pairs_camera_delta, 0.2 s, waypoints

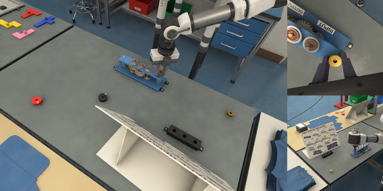R 76 -105 830, -9 61 79, 96 -14 22, 27. Base. Camera 662, 9 -61 -79

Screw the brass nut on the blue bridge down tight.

position x=+1 y=+2 z=+0 rotation rx=-3.0 ry=+17.9 rz=+23.2 grip=-27 | base forward=+0 left=+0 turn_left=+0.0
